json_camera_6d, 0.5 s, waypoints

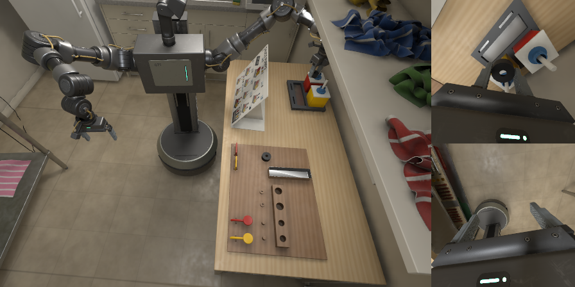R -518 -26 953, -2 55 84, -100 3 -4, 110. L 549 -391 1170, -2 55 84, 88 -38 28, 45. Base. Camera 949, 2 -55 -84
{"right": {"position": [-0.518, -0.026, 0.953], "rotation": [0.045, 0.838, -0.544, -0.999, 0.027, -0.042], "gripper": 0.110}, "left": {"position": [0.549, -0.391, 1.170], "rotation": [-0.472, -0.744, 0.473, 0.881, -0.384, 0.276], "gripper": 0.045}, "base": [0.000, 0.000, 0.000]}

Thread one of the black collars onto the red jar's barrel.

{"right": {"position": [-0.518, -0.026, 0.953], "rotation": [0.045, 0.838, -0.544, -0.999, 0.026, -0.042], "gripper": 0.110}, "left": {"position": [0.609, -0.459, 1.174], "rotation": [-0.619, -0.660, 0.425, 0.785, -0.511, 0.350], "gripper": 0.036}, "base": [0.000, 0.000, 0.000]}
